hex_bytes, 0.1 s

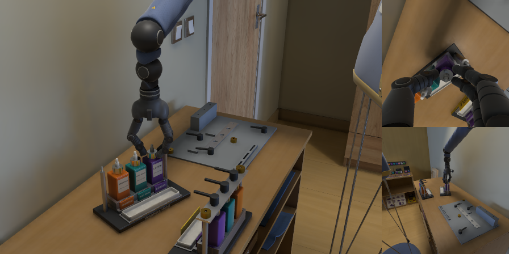R -118 681 1258, 0 100 0, 100 0 3, 29, tips 0 -26 177, 15 25 178, -15 25 179. Base. Camera 841, 0 43 90, 100 -1 0

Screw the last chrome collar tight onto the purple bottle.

8008008007FD7FC82FF1280080D8008007F38008007F3800800800800
